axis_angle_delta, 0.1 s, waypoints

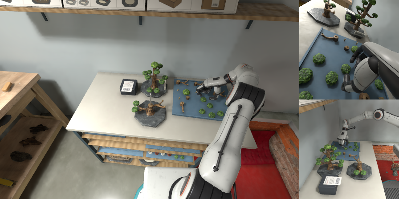R 693 -239 37, -11 5 -99, 43 90 0, 29, tips 23 31 157, 23 102 158, 9 62 105, -14 57 94, -31 55 84. Base. Camera 20 157 786, 65 2 -76, 3 -100 0

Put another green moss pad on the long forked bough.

position: -0.1 0.7 -2.6; rotation: -0.37 -0.61 -0.70 0.8; gripper: 2.9; index: 0.0 0.0 0.0; middle: 0.0 0.0 -0.1; ring: 0.0 0.0 0.0; little: 0.1 0.0 0.0
base: 0.0 0.0 0.0
